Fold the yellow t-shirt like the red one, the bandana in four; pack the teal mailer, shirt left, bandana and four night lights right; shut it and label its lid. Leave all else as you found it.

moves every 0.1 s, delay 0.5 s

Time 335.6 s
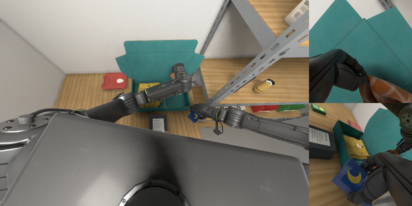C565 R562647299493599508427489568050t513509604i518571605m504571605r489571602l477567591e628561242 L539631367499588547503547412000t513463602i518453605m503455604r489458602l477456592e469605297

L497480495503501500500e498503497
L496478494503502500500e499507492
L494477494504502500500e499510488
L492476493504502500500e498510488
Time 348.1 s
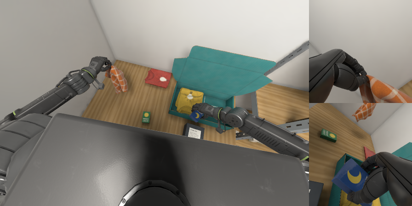C565 R566647301493599507425490565050t513509605i518571605m504571605r489571602l477570592e626574229 L439608356519579559476562425000t513463602i518453605m503455604r489458602l477456592e380579253

R534516507498487497500
R533518505498487497500
R532519502498488497500
R530521499499489497500
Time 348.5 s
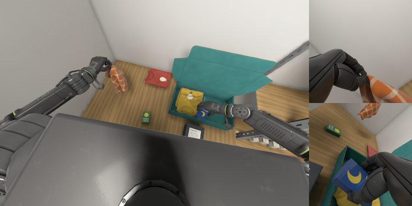C565 R577651305495600505418493557050t513509605i518571605m504571605r489571602l477570592e626574231 L439608356519579559476562425000t513463602i518453605m503455604r489458602l477456592e380579252

R528523497499492498500
R527526496500494498500
R526529495500496498500
R525531494500497498500
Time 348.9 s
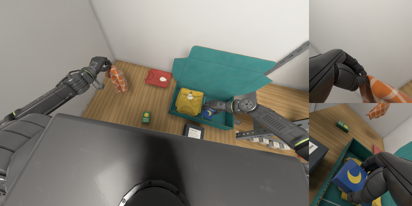C565 R589656307496600502410496544050t513509605i518571605m504571605r489571602l477570592e624578235 L439608356519579559476562425000t513463602i518453605m503455604r489458602l477456592e380579252

R524532493499497498500
R524530493
R524526492
R522521492
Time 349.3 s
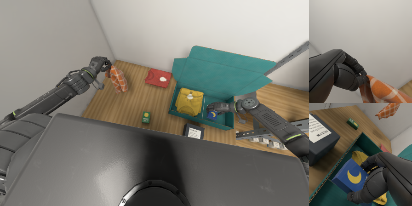C565 R599664307498600501406498534050t513509605i518571605m504571605r489571602l477570592e621583238 L439608356519579559476562425000t513463602i518453605m503455604r489458602l477456592e380579252

R519517493
R514512495
R510508496
R506504497
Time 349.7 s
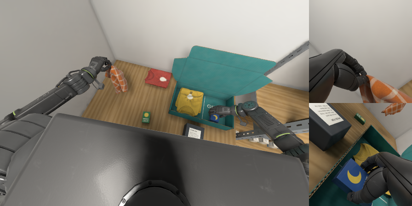C565 R607674305499600500405499530050t513509605i518571605m504571605r489571602l477570592e617589242 L439608356519579559476562425000t513463602i518453605m503455604r489458602l477456592e380579252

R503502498
hold
hold
hold
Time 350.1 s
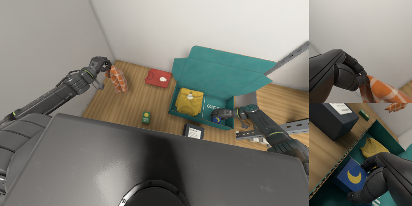C565 R614681303500600500405500530050t513509605i518571605m504571605r489571602l477570592e613593246 L439608356519579559476562425000t513463602i518453605m503455604r489458602l477456592e380579252

hold
hold
R500499499
R501499499
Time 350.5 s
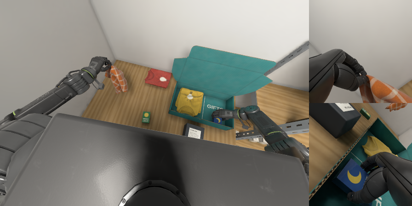C565 R616682303500600500405500530050t513509605i518571605m504571605r489571602l477570592e612594247 L439608356519579559476562425000t513463602i518453605m503455604r489458602l477456592e380579252

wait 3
R500500499
R501503499
R502505499
R502506499t499518497r499498500
R502506499
R501506499
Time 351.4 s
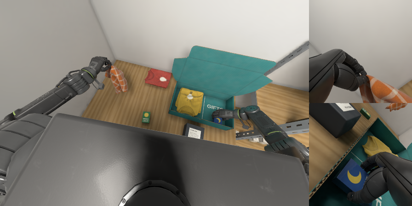C565 R616682303500600500405500530050t513509605i518571605m504571605r489571602l477570592e612594247 L439608356519579559476562425000t513463602i518453605m503455604r489458602l477456592e380579252

R502506498
R501506498
R500506499
R500506499
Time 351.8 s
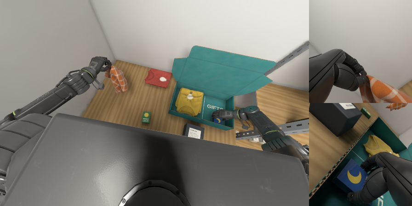C565 R617684303500600500405500530050t513509604i518571605m504571605r489571602l477570592e611595248 L439608356519579559476562425000t513463602i518453605m503455604r489458602l477456592e380579252

R500505499
hold
R500502499
hold
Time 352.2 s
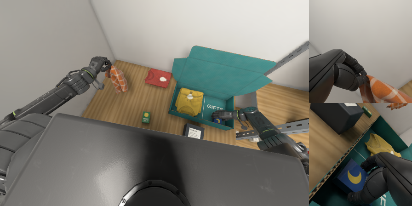C565 R617686302500600500405500530050t512509604i518571605m504571605r488571602l477570592e609596251 L439608356519579559476562425000t513463602i518453605m503455604r489458602l477456592e380579252

hold
hold
R500500499500500501500t500514499i500494500m500495499r501499500l499500500
Rt500505500i500498500m500498500r500499500
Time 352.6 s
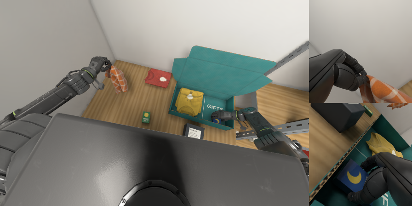C565 R617688302500600500405500530050t512509604i518571605m504571605r488571602l477570592e608597253 L439608356519579559476562425000t513463602i518453605m503455604r489458602l477456592e380579252

Rt500499500i500501500m500501500r500501500l500501500
R500499500500499500500t500499500i500501500m500501500
R500498499t500499500i500502500m500502500r500502500l501502500
R500496499t500498500i500502500m500502500r500503500l501500500
R499493499t500494500i500505500m500505500r500506500l500505499
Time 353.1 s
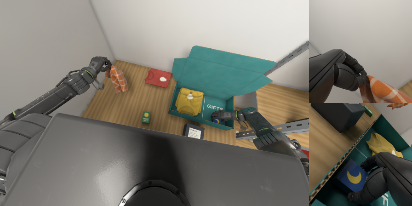C565 R618688303500600500405500530050t512508604i518571605m504571605r489571602l477570592e608598253 L439608356519579559476562425000t513463602i518453605m503455604r489458602l477456592e380579252

R499489499l499506499
R498485500t500497500
R497481500t500499500r501501500l500503499
R495478501
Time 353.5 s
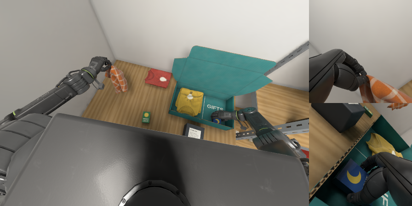C565 R618688303499600500404499529055t512506604i518573605m504573605r489573602l478572592e607598254 L439608356519579559476562425000t513463602i518453605m503455604r489458602l477456592e380579252

R492476501t500499500i500502500m500502500r501501500l500502499e517484484
R486474503
R479473504t500498500i500502500m500502500r500502500l499503499
R472472506
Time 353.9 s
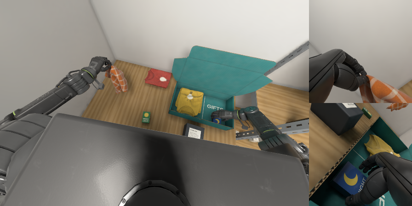C565 R617684303500600500404500529064t512501604i518577605m504577605r489578602l477578591e610596250 L439608356519578559476562425000t513463602i518453605m503455604r489458602l477456592e380579252

R467471507t500498500i500502500m500502500r500502500l499503499
R462471507r500502500
R459472507t500498500i500502500m500502500r500502500l500502499
R456475506500499501500m500502500r500502500
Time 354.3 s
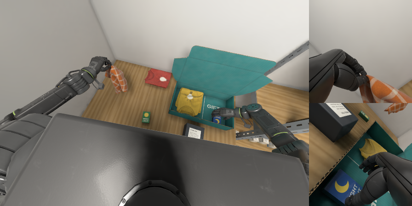C565 R614677304500600500404500529067t512500604i518579605m503579605r490579602l477578590e615591244 L439608356519579559476562425000t513463602i518453605m503455604r489458602l477456592e380579252

R455479506i500501500
R453486505500498501500
R453491503500498501500t500499500m500501500r500501500
R452495502500497501500
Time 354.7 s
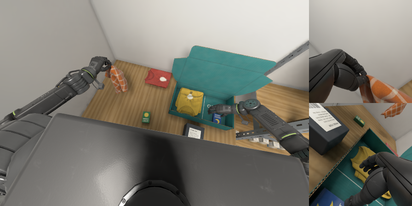C565 R603667306500600500404500529071t512498604i518581605m503581605r490581602l477582589e620586240 L439608356519579559476562425000t513463602i518453605m503455604r489458602l477456592e380579252

R451496501501497500500i500501500
R450498499501497500500e493509511
R450498498501497500500l500502499
R450498497500497501500
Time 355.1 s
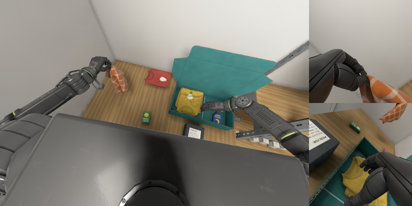C565 R588661308500600500404500528074t512496604i518583605m503582605r490583602l477582589e621584239 L439608356519579559476562425000t513463602i518453605m503455604r489458602l477456592e380579252

R450498497500497501500t500499500m500501500r500501500
R449498496500497501500
R449498495500497500500i500501500
R449499495500497500500
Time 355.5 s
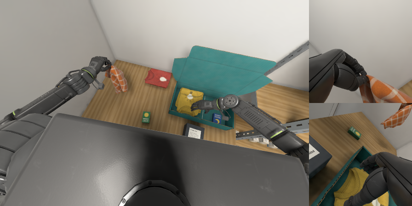C565 R572660309500600500403500525076t512495604i518584605m503583605r490584602l477582589e619586242 L439608356519579559476562425000t513463602i518453605m503455604r489458602l477456592e380579252

R450499496500497500500
R450500497500497501500
R450500498500497501500
R449502498500496500500
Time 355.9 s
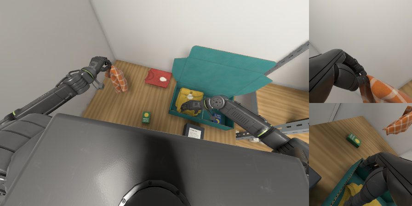C565 R555659308500600500402500521077t512494604i518584605m503584605r490584602l477584588e615591246 L439608356519579559476562425000t513463602i518453605m503455604r489458602l477456592e380579252

R448504498501497500500
R448506497501497500500
R448507497501497501500
R449510497500497501500
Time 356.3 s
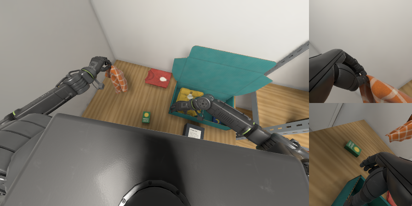C565 R538659307500600500402500518078t512494604i518585605m503584605r489584602l477584588e609597250 L439608356519579559476562425000t513463602i518453605m503455604r489458602l477456592e380579252

R450511498500497500500
R453513498500497500500
R457513499501497500500
R462514499501497500500
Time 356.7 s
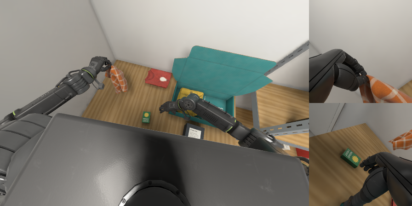C565 R521661306500600500401500514078t512494604i518585605m503584605r489584602l477584588e599604256 L439608356519579559476562425000t513463602i518453605m503455604r489458602l477456592e381579252

R467513499
R472514499501498501500
R477514499
R482515500
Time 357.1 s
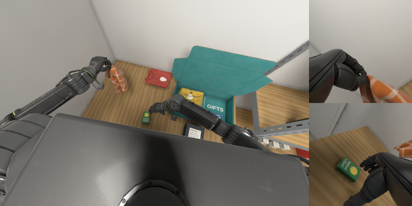C565 R504665306500600499401500510078t512494604i518585605m503584605r489584602l477584588e587610261 L439608356519579559476562425000t513463602i518453605m503455604r489458602l477456592e381579252

R485515500
R489514500500500500500
R491512499
R494509499
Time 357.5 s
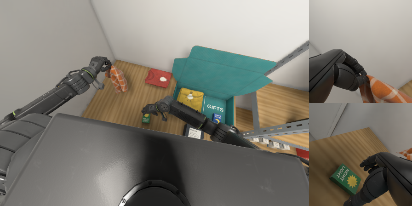C565 R493670306500600500400500508078t512494604i518585605m503584605r489584602l477584588e576613264 L439608356519579559476562425000t513463602i518453605m503455604r489458602l477456592e381579252

R497506499
hold
hold
hold
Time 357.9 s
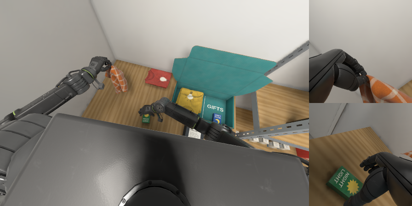C565 R488675306500600500400500507078t512494604i518585605m503584605r489584602l477584588e570614265 L439608356519579559476562425000t513463602i518453605m503455604r489458602l477456592e381579252

hold
hold
hold
hold
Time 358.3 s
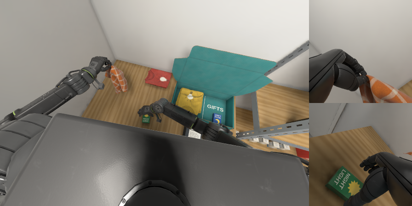C565 R486678306500600500400500507078t512494604i518585605m503584605r489584602l477584588e568615265 L439608356519579559476562425000t513463602i518453605m503455604r489458602l477456592e381579252

hold
R501501499
R501504498
R500509498500501500500
R500513498
R500515498
R500516499501501499500t500501500i500499500
R501516499
R501515499
R501512499
